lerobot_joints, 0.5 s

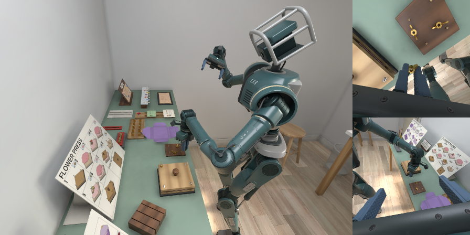R joints 44 49 -4 128 -65 85 -40, 337 -141 432, 11 87 -47, 92 9 39, 110. L joints 44 42 -55 110 -121 100 23, 413 196 88, 0 1 -100, -51 -86 -1, 12. Torso joints 446. Base. Camera 300 993 754, 18 -84 -51, -97 -24 5
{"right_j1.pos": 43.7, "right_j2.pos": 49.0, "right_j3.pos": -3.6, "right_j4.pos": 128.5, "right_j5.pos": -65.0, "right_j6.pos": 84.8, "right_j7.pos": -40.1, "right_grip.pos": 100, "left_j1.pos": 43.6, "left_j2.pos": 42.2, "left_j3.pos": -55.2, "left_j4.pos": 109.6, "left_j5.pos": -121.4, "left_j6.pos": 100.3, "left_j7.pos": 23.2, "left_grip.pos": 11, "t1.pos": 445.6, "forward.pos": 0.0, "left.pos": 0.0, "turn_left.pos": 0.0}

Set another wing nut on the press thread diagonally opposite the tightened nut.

{"right_j1.pos": 43.7, "right_j2.pos": 49.0, "right_j3.pos": -3.6, "right_j4.pos": 128.5, "right_j5.pos": -65.0, "right_j6.pos": 84.8, "right_j7.pos": -40.1, "right_grip.pos": 100, "left_j1.pos": 35.9, "left_j2.pos": 65.1, "left_j3.pos": -47.4, "left_j4.pos": 118.6, "left_j5.pos": -111.9, "left_j6.pos": 92.3, "left_j7.pos": 14.5, "left_grip.pos": 0, "t1.pos": 445.7, "forward.pos": 0.1, "left.pos": -0.1, "turn_left.pos": 0.0}
